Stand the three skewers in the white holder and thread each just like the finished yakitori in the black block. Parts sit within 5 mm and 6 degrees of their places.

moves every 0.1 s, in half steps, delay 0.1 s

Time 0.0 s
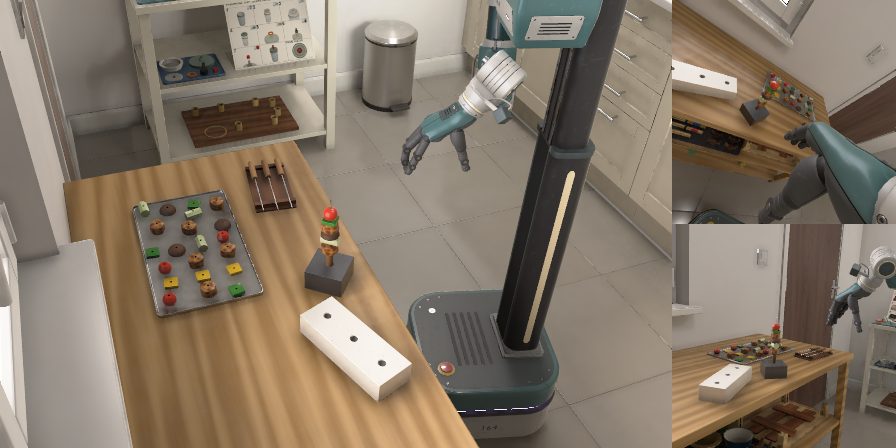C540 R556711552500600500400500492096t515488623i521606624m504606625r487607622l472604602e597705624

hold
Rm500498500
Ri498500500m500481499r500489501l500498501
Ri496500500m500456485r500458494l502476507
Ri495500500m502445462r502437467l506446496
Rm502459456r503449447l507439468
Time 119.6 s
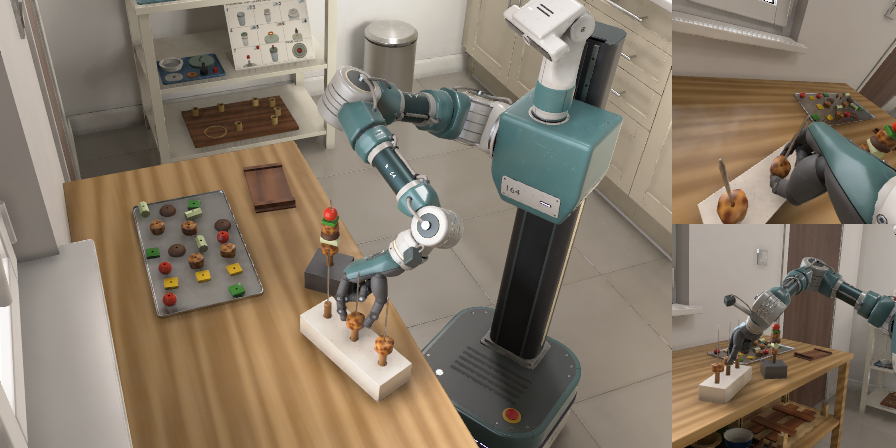C540 R516738475487593465406499533016t515526624i515568626m507545565r490542558l478541553e512673554

Rt500504500i500495499
R503502499t500501500i500498500
Rt500499500i500501500
R502502501i500501500
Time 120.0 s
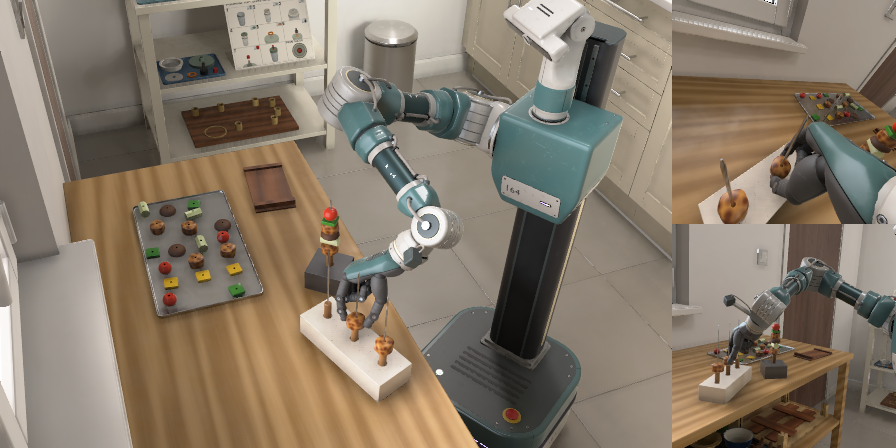C540 R516738475487593465406499533017t515525625i515569626m507545565r490542558l478541553e512673554

R502500501t500498500i500502500
R502486501t500498500i500502500
R502470501t500494500i500506500m500500501r500500501l500500501
R502442501m500499505r500500502l500499504
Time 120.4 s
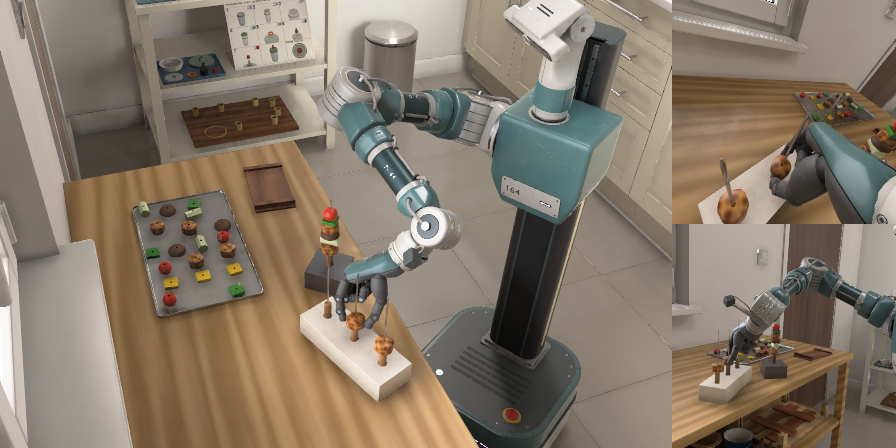C540 R516738475487593465406499533020t515523624i515571626m507545565r490542558l478541553e512673554

R502418501m500499507e509464516
R502398501500502500500r500500502l501499504e515456518
R504392501m500500504r500500502l501499503e518456516
R506398506499504497500r500500502l500500502e516460516
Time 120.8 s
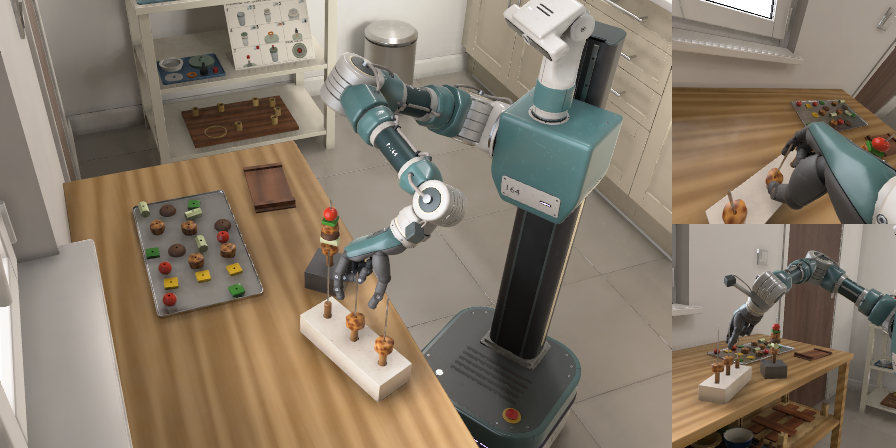C540 R516723475487593465406500533027t515518624i515576626m507543572r490541561l478539557e514666557

R504410514499506497500m500500502r500500502l500500502e513466519
R490432528499502497500r500500502
R471454543499494497500r500500502
R446474560499480497500i500499500
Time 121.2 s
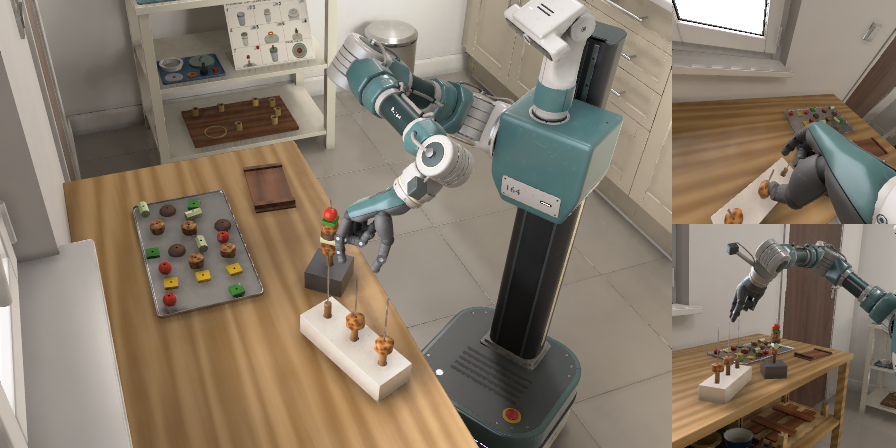C540 R516704478488593464406501535027t515518624i515576626m507543574r490541564l478539559e516659562

R426486570498470499500r500499501
R415494577500464500500r500499501e452538630
R415494577500464500500e463544629
R416494575500462500500r500500501e471554625
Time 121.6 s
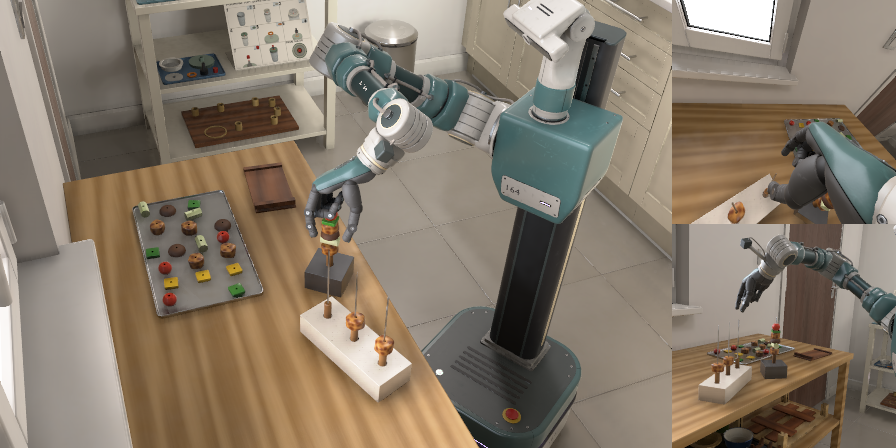C540 R502701492496592461401503517027t515518624i515576626m507543574r490541565l478539560e507664584

R416494575500462500500e478562617
R415496577500462500500e487566608
R416498575500464500500e497560596
R422512571500468500500
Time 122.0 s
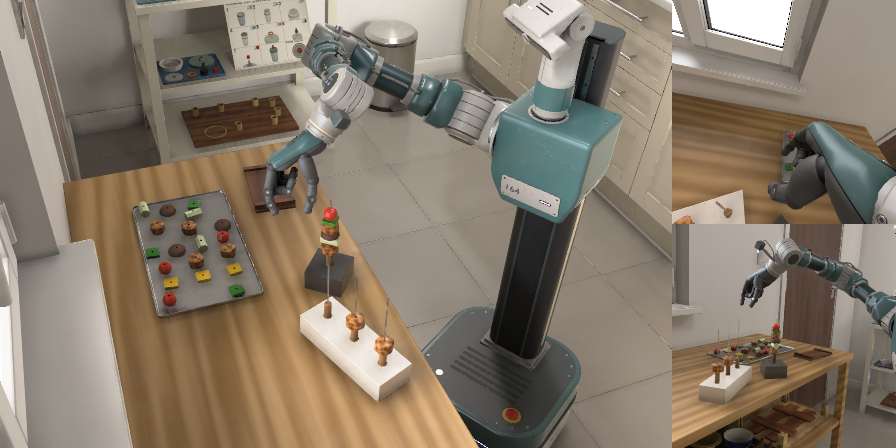C540 R482700509508592461401503486027t515518624i515576626m507543574r490541566l478539560e502678613

R431526568499472502500
R442552561501478503500
R452572556501484503500
R459588552502488501500
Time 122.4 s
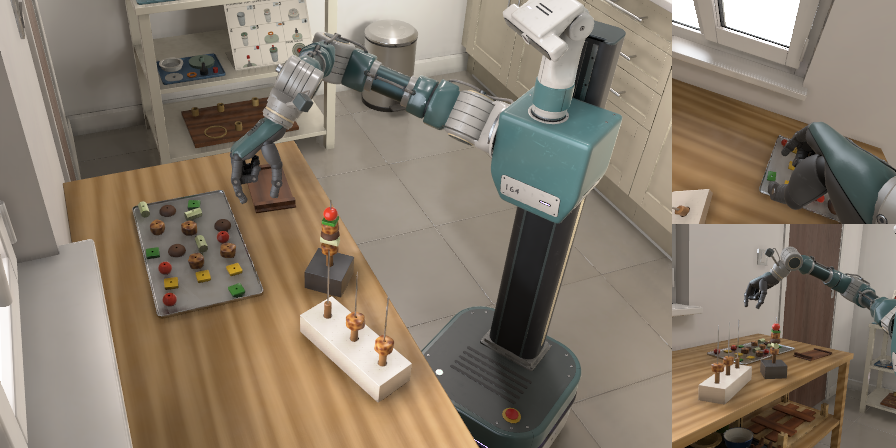C540 R469705521513592462405501470027t515518624i515576626m507543574r490541566l478539560e503687624

R462592551502490501500
R465594549504490501500
R465594547503492503500
R465594547501492503500
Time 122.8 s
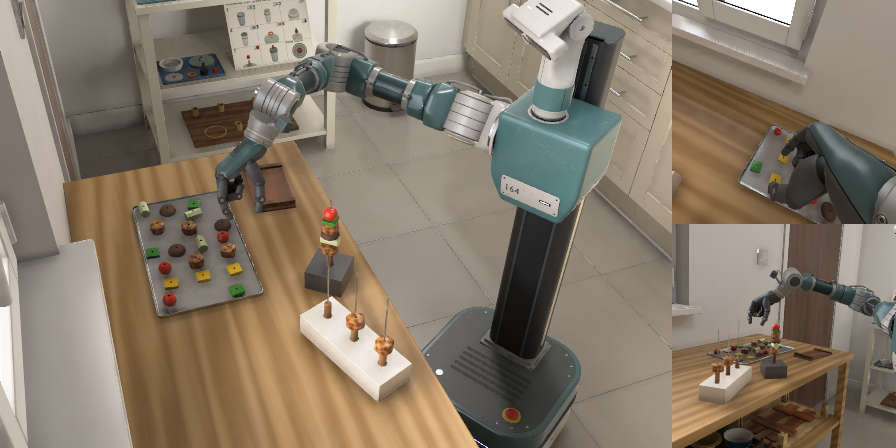C540 R460724531516592464407501462027t515518624i515576626m507543574r490541566l478539560e505698633

R468592546501492503500
R472582539500494500500
R480568529500496500500
R490546516
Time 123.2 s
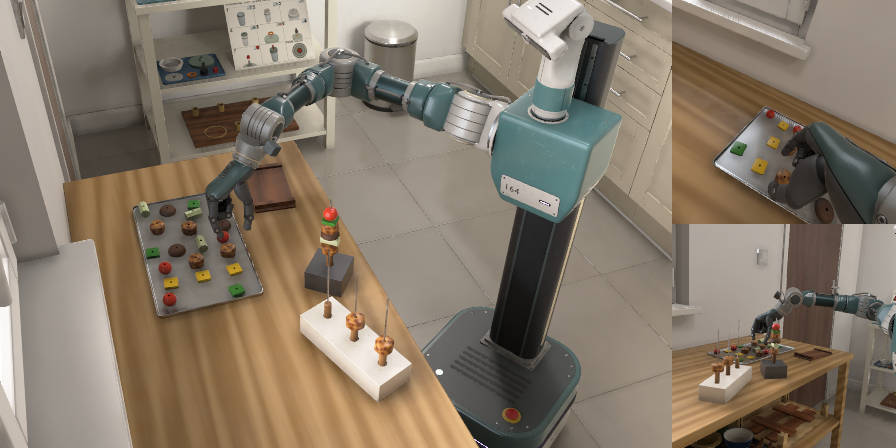C540 R452743541516593466409500458027t515518624i515576626m507543574r490541566l478539560e509704639

R497526508501498503500
R501510503
R502502501
hold
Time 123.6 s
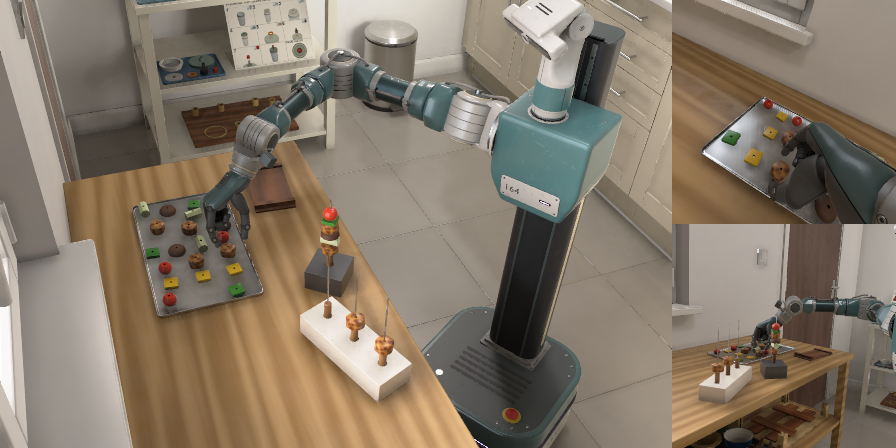C540 R451750543516593467410500456027t515518624i515576626m507543574r490541566l478539560e509705640

hold
R500504500
R497510501
R496518501
R496524501498500499500
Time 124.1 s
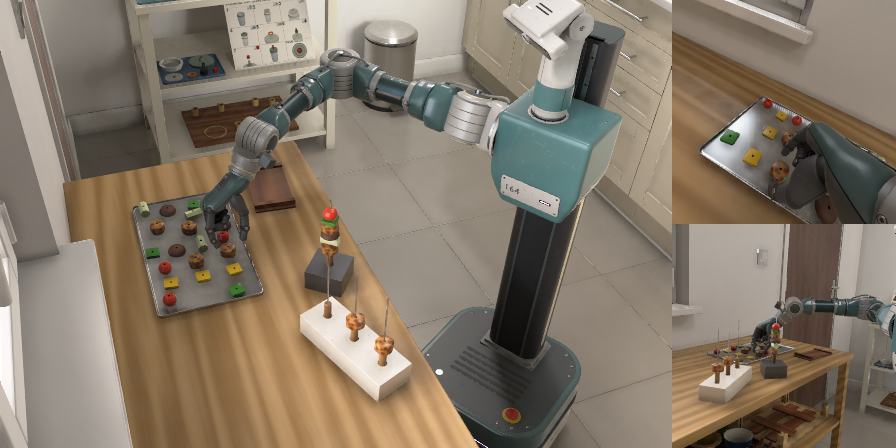C540 R450751543516593467410500457027t515518624i515576626m507543574r490541566l478539560e509705639

R497524501
R499522502
R502514501
R503508499
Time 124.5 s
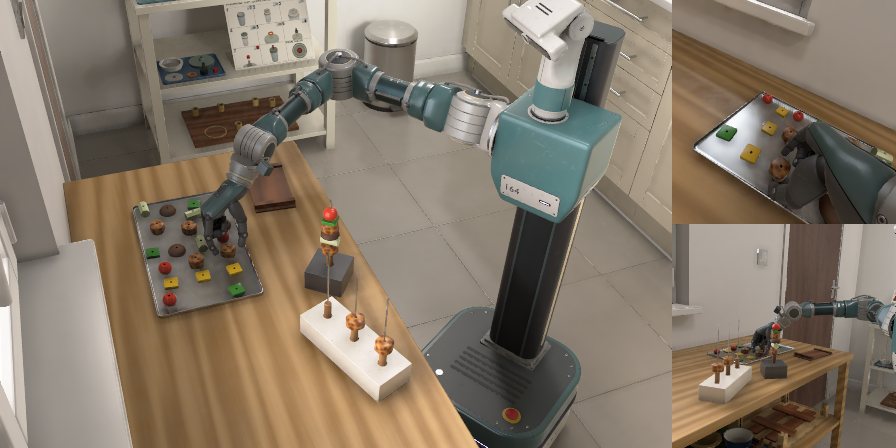C540 R449756543516593466410500457027t515518624i515576626m507543574r490541566l478539560e509705639

hold
hold
hold
Rt500505500i500493500
R504498501
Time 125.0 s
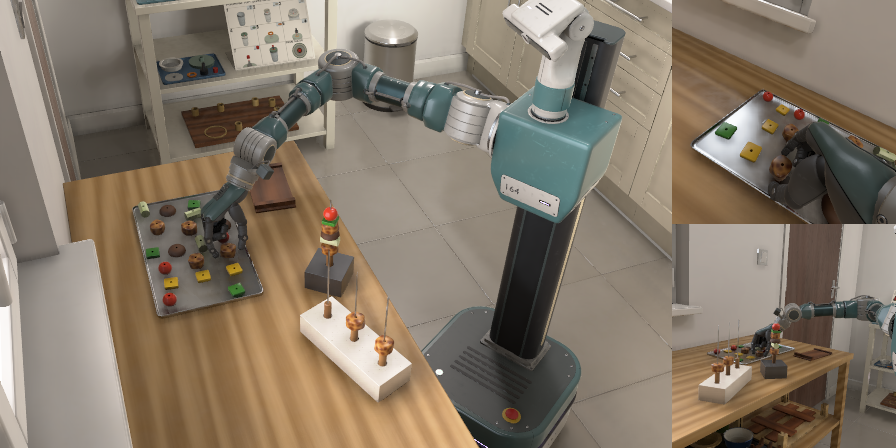C540 R449757543516593466410500457026t515518624i515575626m507543574r490541566l478539560e508705639

Rt500505500i500493500
Rt500504500i500493500
R504498499t500501500i500495500
Rt500504499i501494498m500500499r500500499l501500499
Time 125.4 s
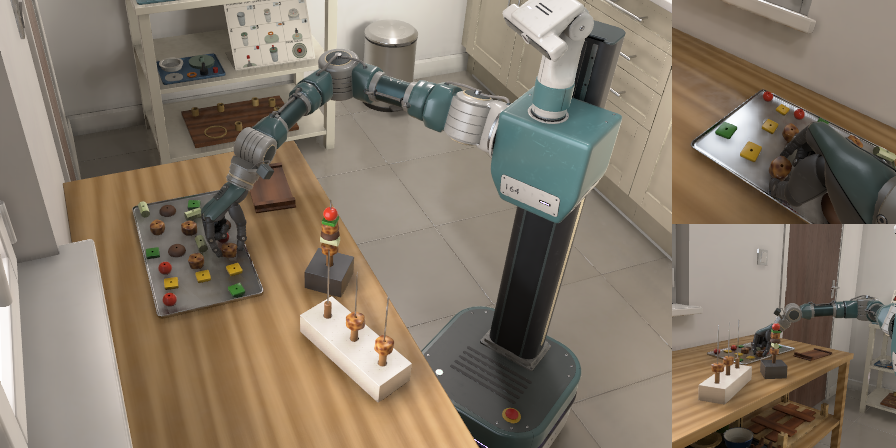C540 R449757543516593466410500457018t515523625i515568626m507543574r490541566l478539560e509705639

Rt500507498i501493497m500500497r500500497l501500497
Ri501494498
Rt500510499i500493499m500500497r500500497
Rt501509499m500500497r500500497l500500498
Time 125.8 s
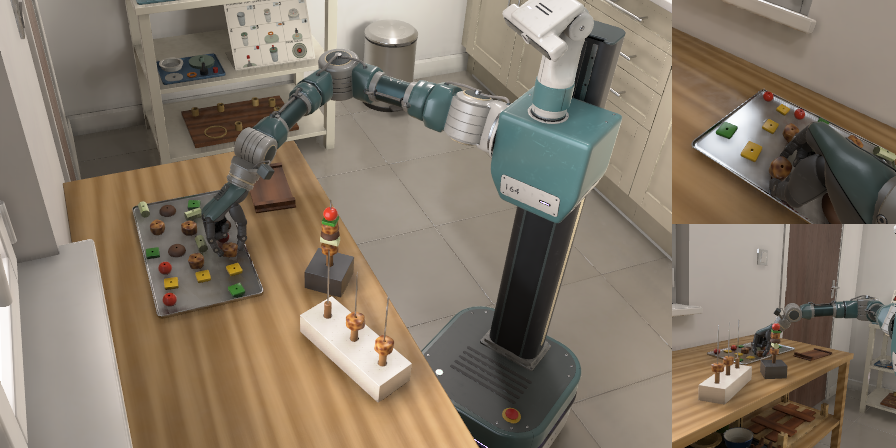C540 R449757543516593466410500457017t515523624i515567625m507543572r490540563l479539557e509705639

R502490501m500500497l500500498
R503480499t500507499i501491498m500500497r500500497l500500498
R509464492
R518452483m500500497r500501498l500501498
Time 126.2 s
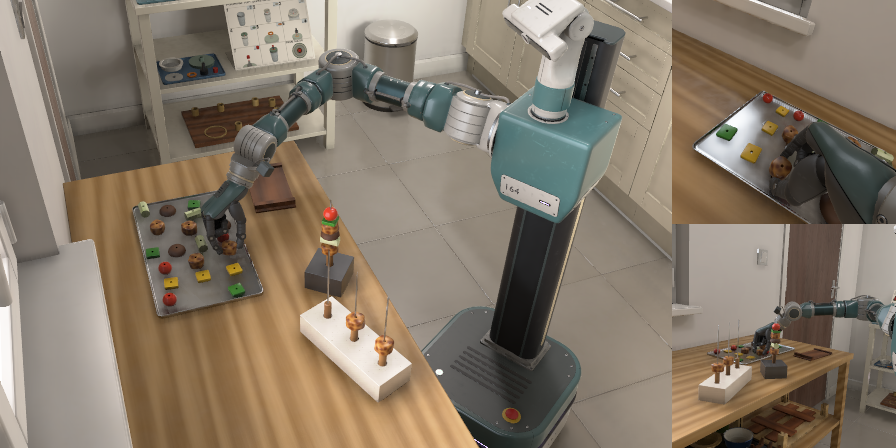C540 R449755543516593466410500457017t515524625i515567626m507544568r490540560l479539555e509705639

R534442469
R549436455
R561432443e489476477
R568432436e487468470
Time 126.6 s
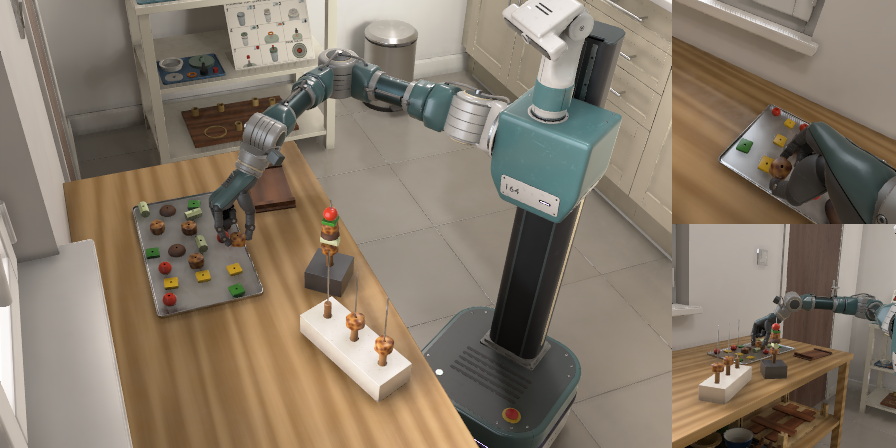C540 R457743536516593466410500456017t515523625i515566626m507544565r490541559l478540553e508704638

R570432435
R572432436500502500500
R572432436
R572432436
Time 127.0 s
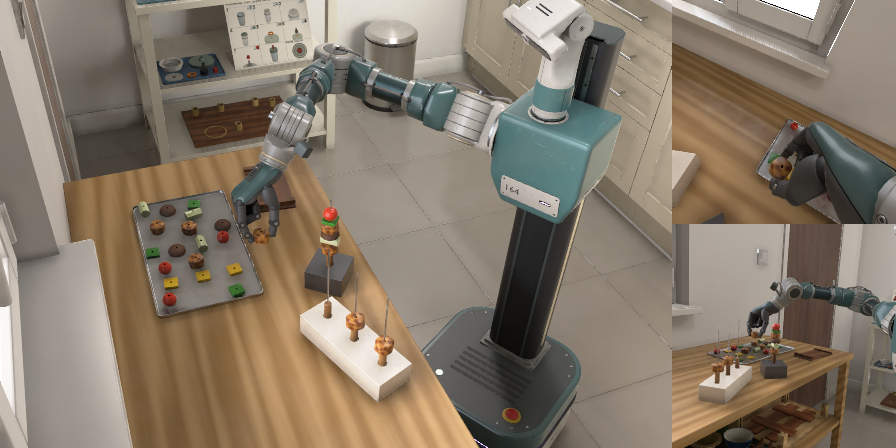C540 R471729522516593466410500457017t515523625i515566626m507544565r490541559l478540553e504697631

R572434436
R573434434
R573432434e491448438
R572434436e498442438
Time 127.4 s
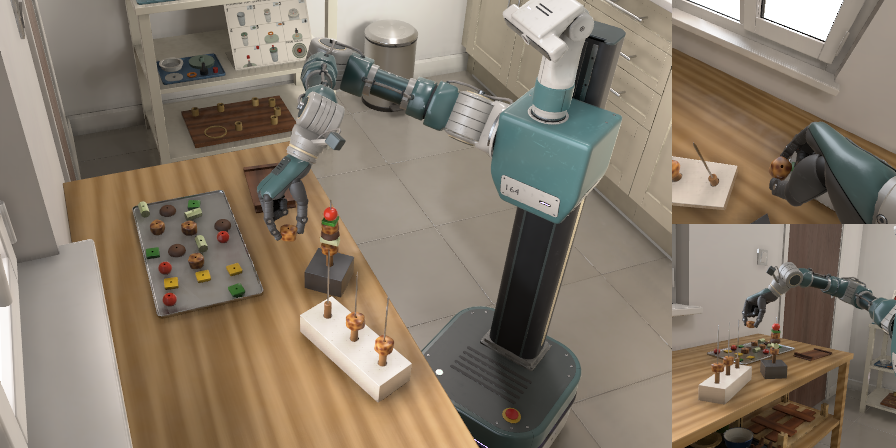C540 R486716509517593467410500457017t515523625i515566626m507544565r490541559l478540553e501688619

R566438442497500501500e503446442
R558446448
R544460462
R529474476
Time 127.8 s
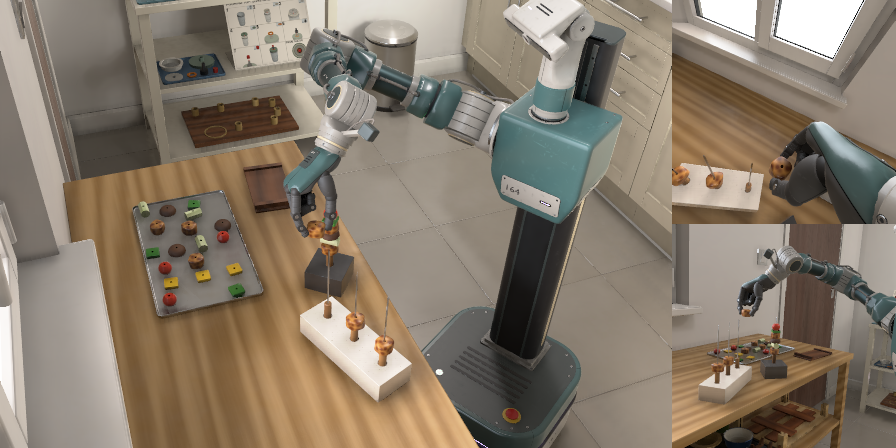C540 R498704497516593466410500457017t515523625i515566626m507544565r490541559l478540553e501677607

R514486490
hold
hold
hold
hold
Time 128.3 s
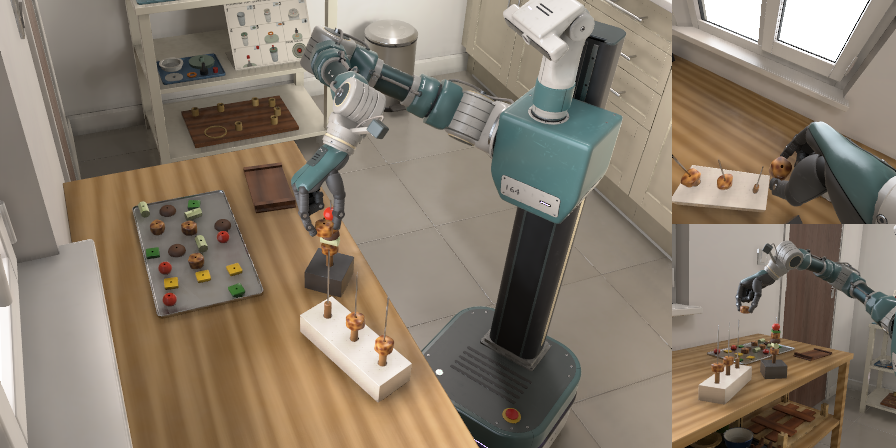C540 R501702495517593466410500456017t515523625i515566626m507544565r490541559l478540553e502674603

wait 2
R506500494
R509500486
R513500475
R515500469
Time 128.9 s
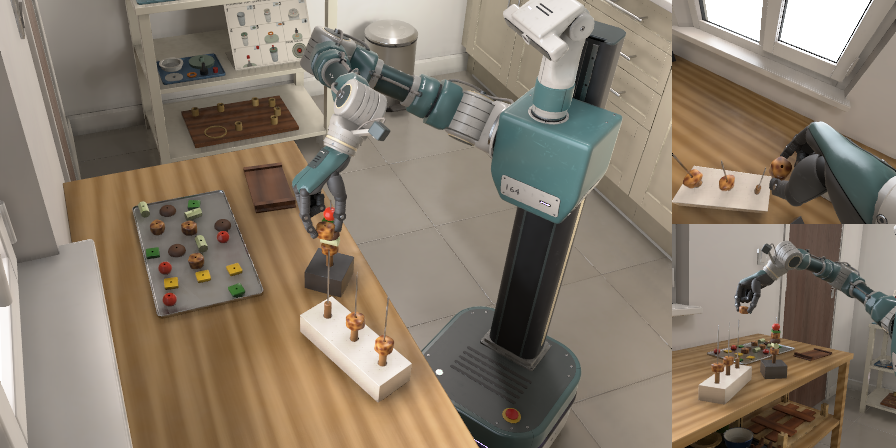C540 R501702494517593466410500456017t515523625i515566626m507544565r490541559l478540553e502674601

R513504473
R508508482
R504512493
R504518499
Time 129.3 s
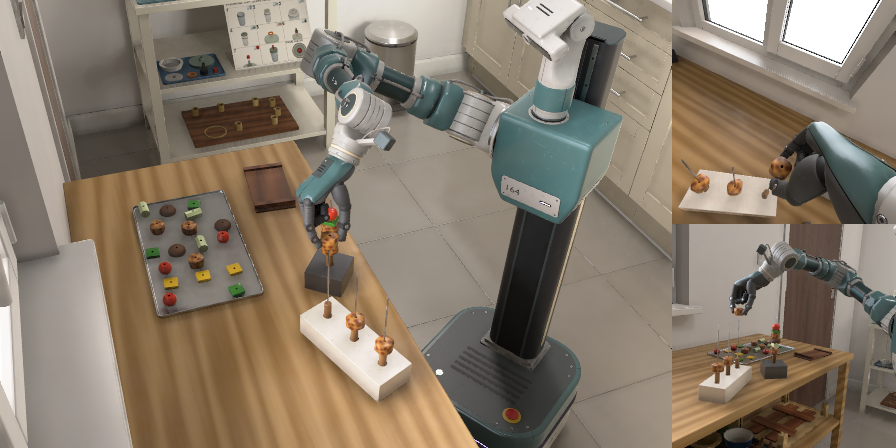C540 R503703488517593466410500456017t515523625i515566626m507544565r490541559l478540553e502672596

R504526501e498504506
R504534501
R504546501
R504562501
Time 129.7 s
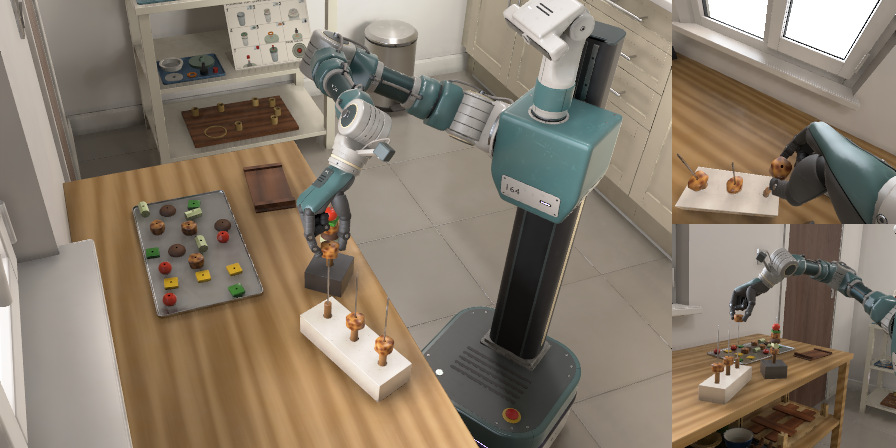C540 R503709489517593466410500457017t515523625i515566626m507544565r490541559l478540553e502673596

R502572501
R504576501
R504576501e492526499
R504572501e492524497
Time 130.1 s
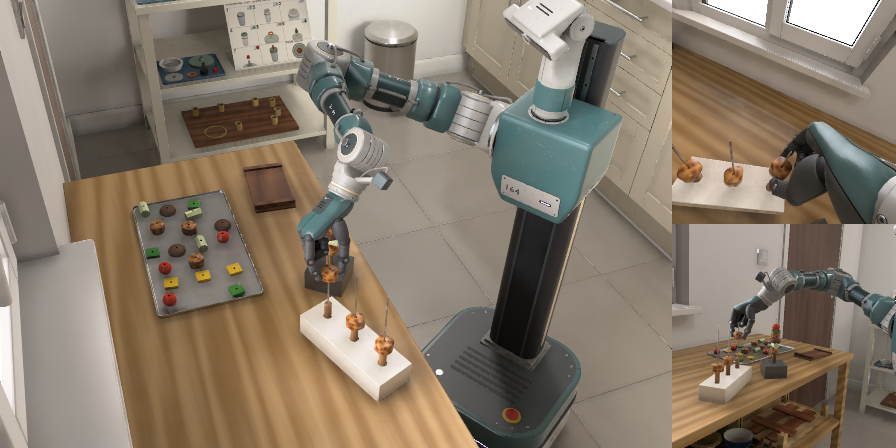C540 R503726489517593466410500457017t515523625i515566626m507544565r490541559l478540553e499680596

R504562501e492524497
R504550501500498500500e494520498
R502532501
R503516499
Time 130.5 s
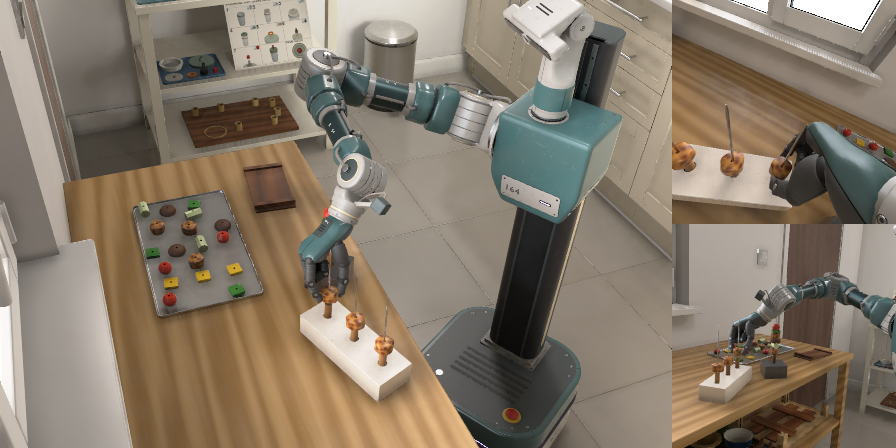C540 R503737489517593466410500456017t515523625i515566626m507544565r490541559l478540553e498683596

hold
hold
hold
R504500501t500504499i501496499
Rt500501500i500499500
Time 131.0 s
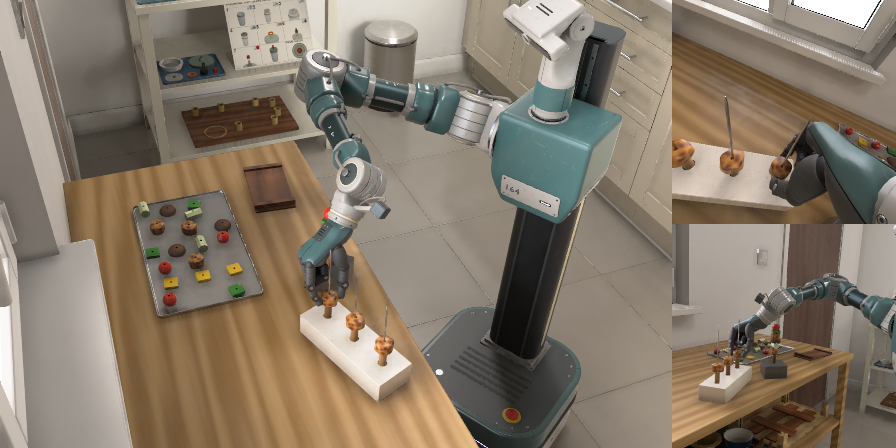C540 R503738488517593466410500456017t515523625i515566626m507544565r490541559l478540553e498684595

Rt500499500i500501500
Rt500498500i500501500
R502488501t500497500i500502500
R502472501t500497500i500502500
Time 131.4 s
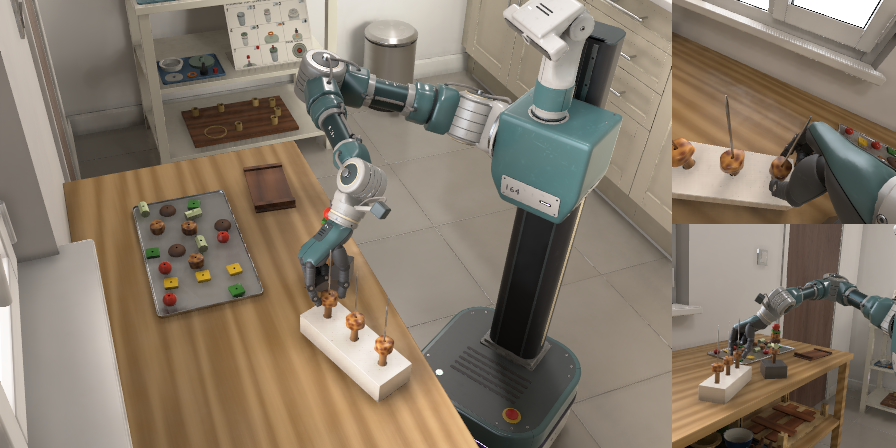C540 R503738489517593466410500456020t515522625i515569626m507544565r490541559l478540553e498684596

R503444499t500493500i500509500m500500503r500500502l500500502
R501422498t500496500m500500506r500500504l500500503
R501404498i500505500m500500506l500500503e511464506
R499398502i500501499m499500505r500500503l500500503e515458507
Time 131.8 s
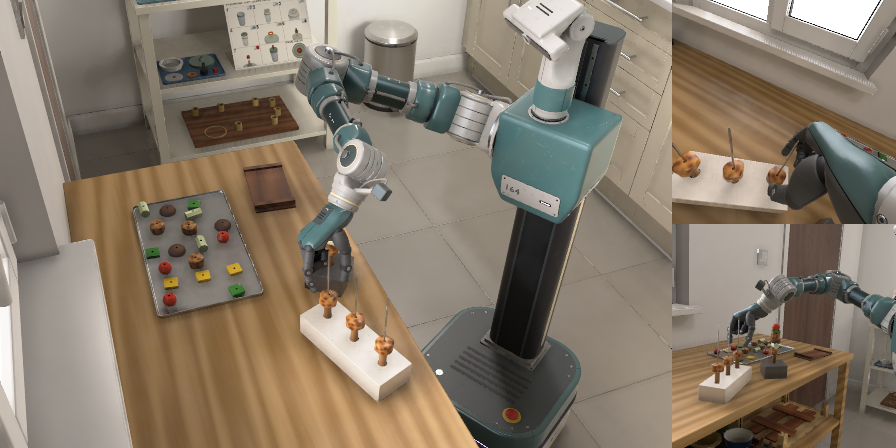C540 R503726488517593466410500456029t515516625i515577626m507543570r490541561l478540555e499681596

R492410512e512470515
R481434525m500500502r500500502l500500502
R464470545r500500502
R452498562502498501500m500500501
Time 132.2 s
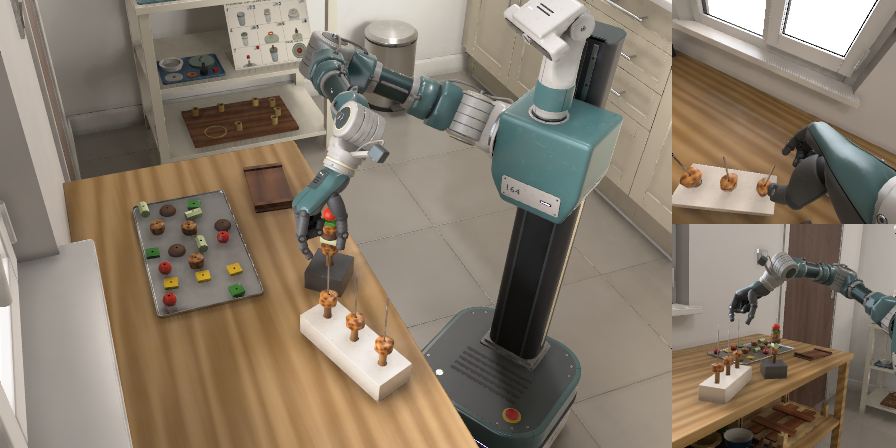C540 R500710492517593466410500456029t515516625i515577625m506543573r490541564l478540558e501675599

R442522573502496501500r500499501l501499501
R438532578500496500500r500499501
R437538582500496500500
R437536582500496500500
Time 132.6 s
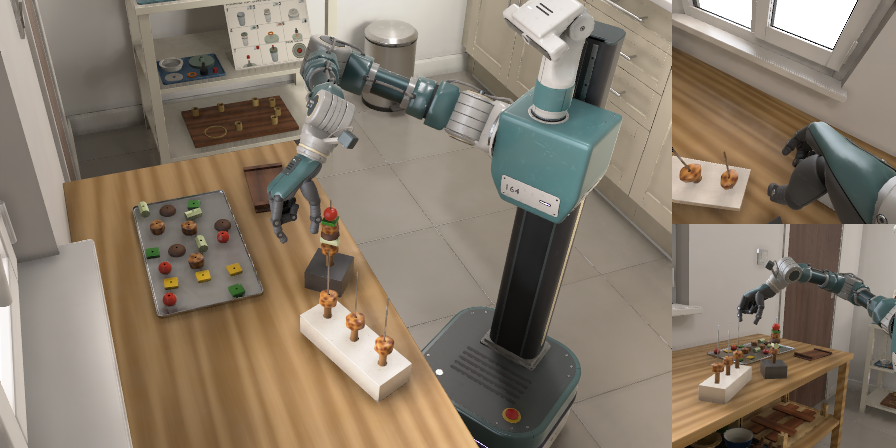C540 R488714507518593466411500454029t515516625i515577625m506543574r490540566l479539559e501684614

R435536580502496501500e518544571
R435536580502496501500
R435536580502496501500
R435536582500496500500
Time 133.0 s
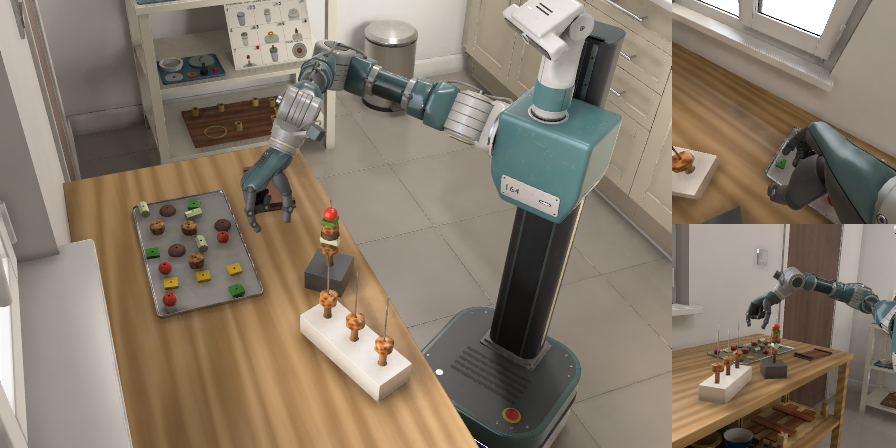C540 R474722524518593467413500451029t515516625i515577625m506543574r490540566l479539559e504694629

R437536582500496500500
R437536582500496500500
R437536580503496499500
R435536580502496501500
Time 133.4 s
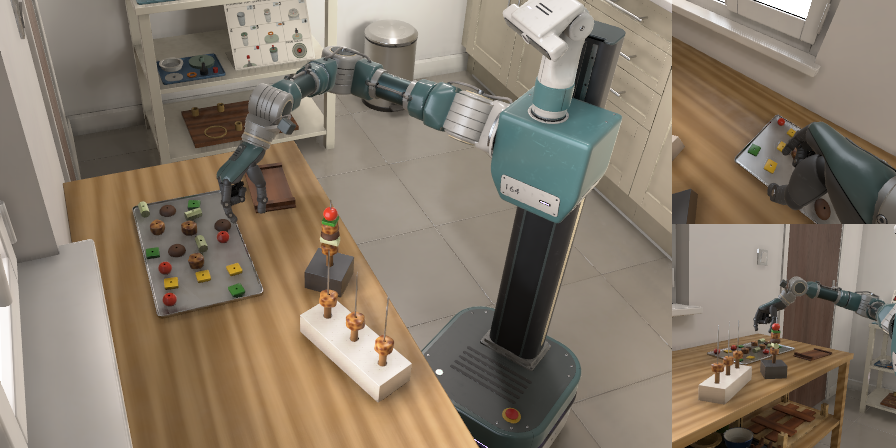C540 R460730541519593467414500449029t515516625i515577625m506543574r490540566l479539559e509702639

R435536580500496500500
R435536582500496500500
R437536580500496500500
R437536580502496501500
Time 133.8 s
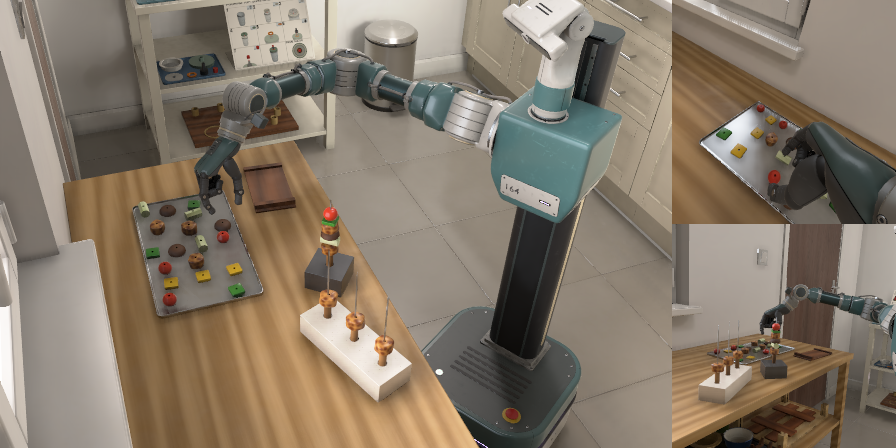C540 R445738557520593468416500446029t515516625i515577625m506543574r490540566l479539559e512706644

R438536578502496501500
R442536573500496500500
R455534559500496500500
R466532544
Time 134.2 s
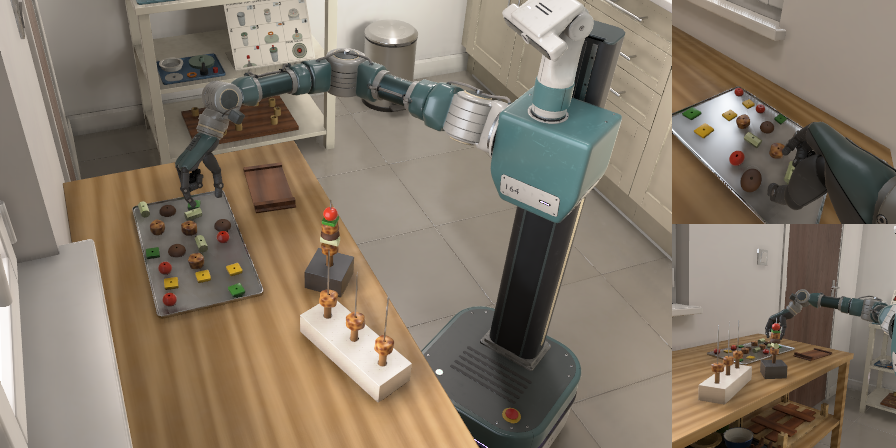C540 R432746573521593469417500444029t515516625i515577625m506543574r490540566l479539559e512706644

R483524526
R494516513
R501506503
hold
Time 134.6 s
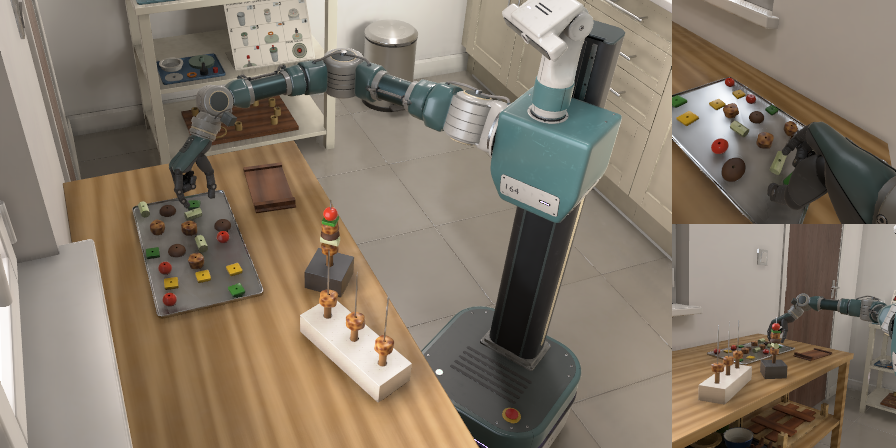C540 R428750578521593469417500444029t515516625i515577625m506543574r490540566l479539559e511706643

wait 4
R504498499
hold
hold
R498500493500496500500
R494502487500494500500
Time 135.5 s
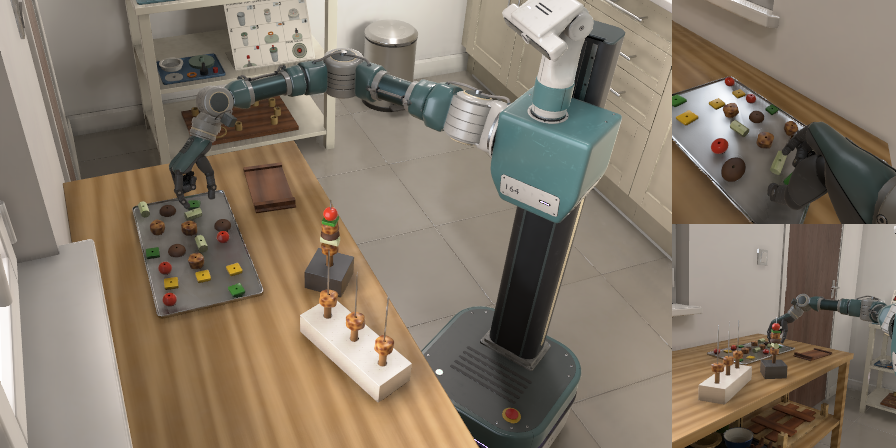C540 R428751578521593469417500444029t515516625i515577625m506543574r490540566l479539559e511706643

R489510482500492500500
R489516484500492500500
R491522489500494500500
R497522495500496500500
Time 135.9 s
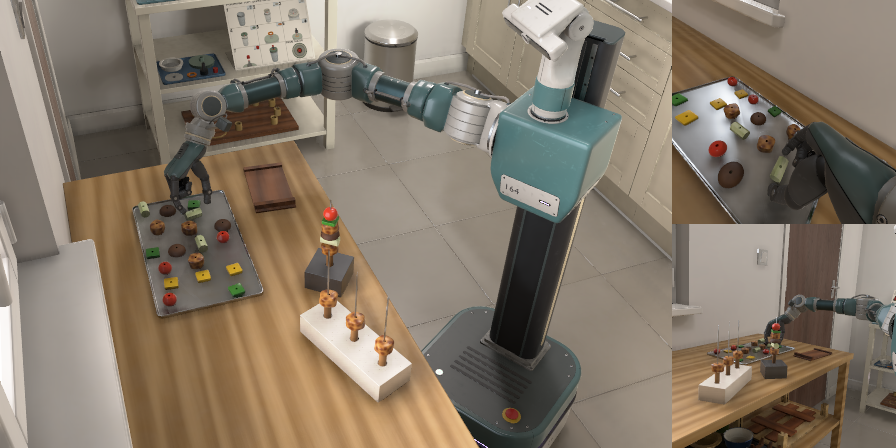C540 R426753575522593470420500440029t515516625i515577625m506543574r490540566l479539559e508704638

R503518499
R504510499
hold
hold
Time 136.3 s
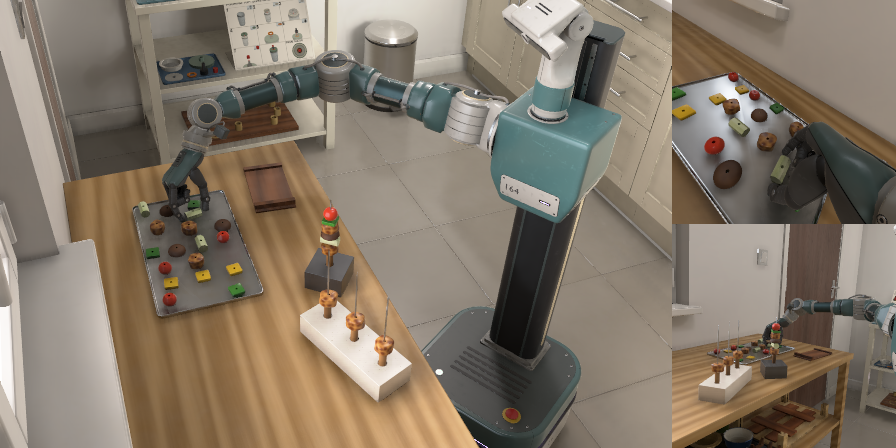C540 R425757574523593471421500438029t515516625i515577625m506543574r490540566l479539559e507704636

hold
hold
hold
R504496501
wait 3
R502498501t500506499i500496500
R501498503
Rt500505500i500495500
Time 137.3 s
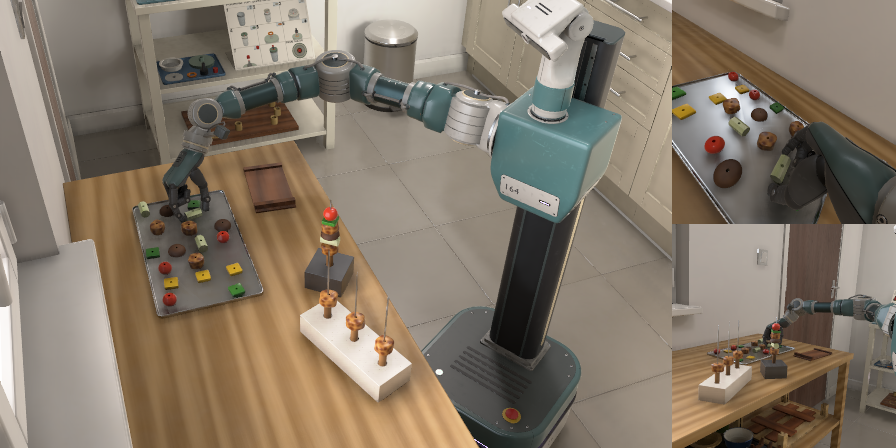C540 R425757574523593471421500438028t515517625i515576625m506543574r490540566l479539559e507705636

Rt500503500i500496500
R504496501t500503500i500496500
Rt500504500i500496500
Rt500502500i500498500
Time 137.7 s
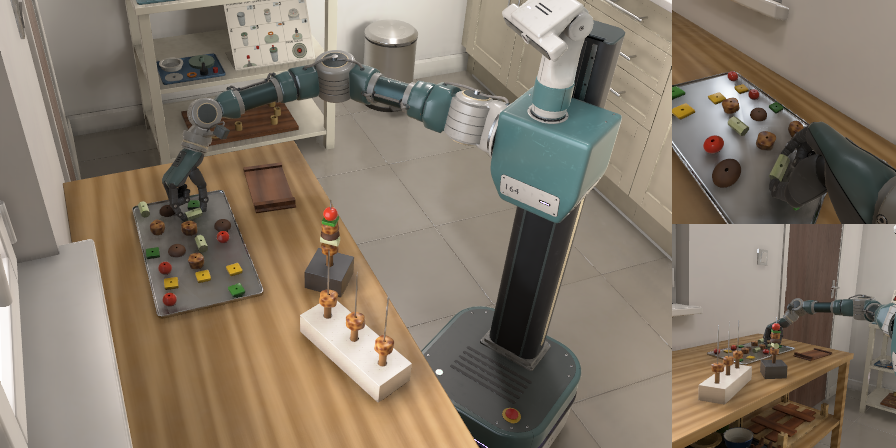C540 R425757574523593471421500438021t515522624i515572625m506543574r490540566l479539559e507705636

Rt501505499i501494499m500500498r500500498l500500498
Rm500500497r500500497
Rt501507499i501492499m500500497l501500497
R503490499m500500497r500500497
R504480499i500494499m500500497r500500497l501500498
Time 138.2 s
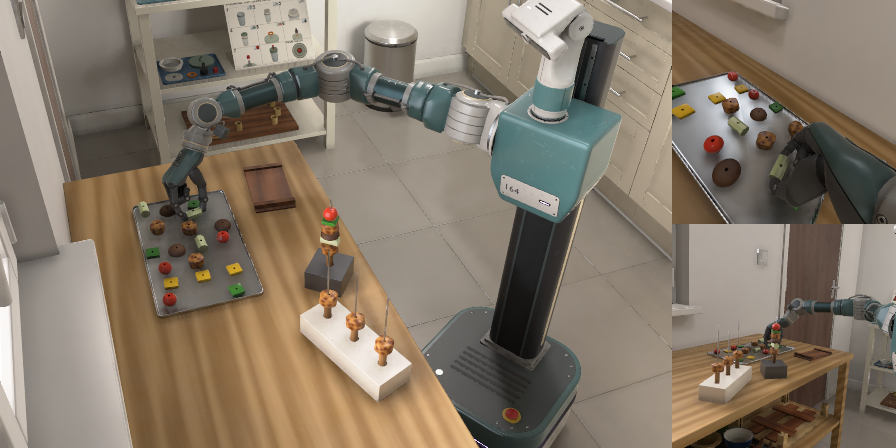C540 R425757575523593471421500438019t515523624i515570625m506543571r490540563l479539557e507705636

R511464491500504500500m500500497l500500498
R521452482503508499500m500500497r500501498
R535442465504514495500
R550438451506520494500m500501498r499501498l500501499
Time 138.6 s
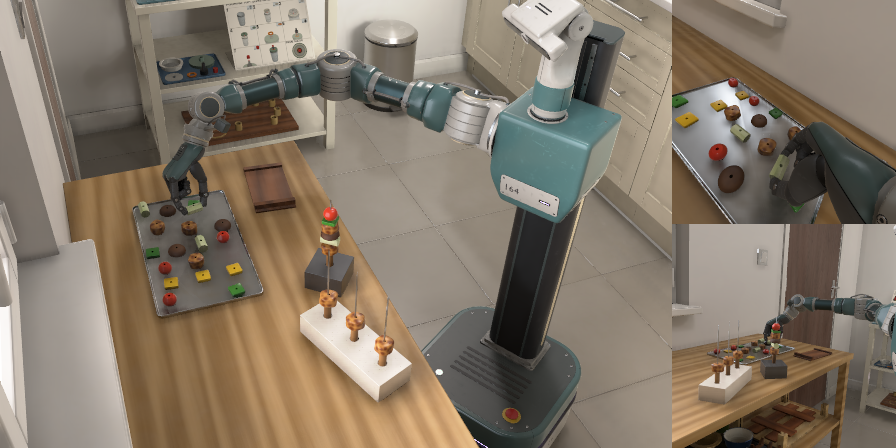C540 R426751573523593471420501440018t515524624i515570625m506543568r491540560l479539555e508704638

R563436439507524492500
R570436430507528492500
R570438429508528490500t500506499r500501499l500501499
R571436427506528489500
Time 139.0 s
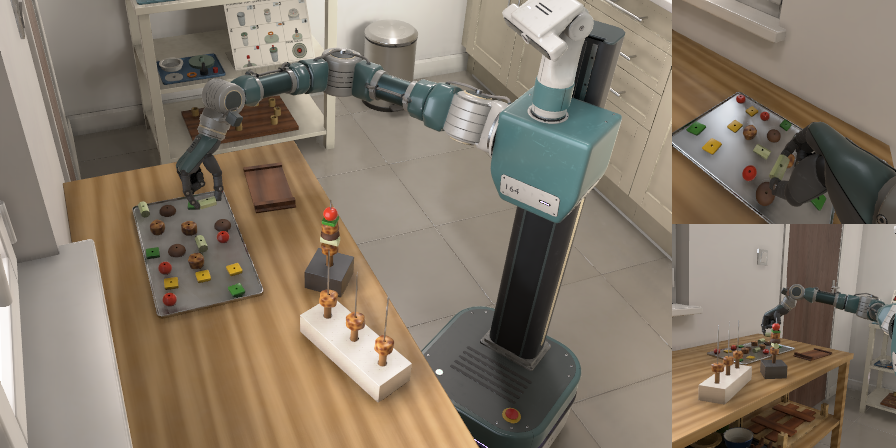C540 R438738561524593471412508454019t515524624i515570625m506544566r490541559l479540554e509704640

R570438429504528489500
R571438427504530489500e482468465
R570438429504530489500e480460458
R570436429504528489500
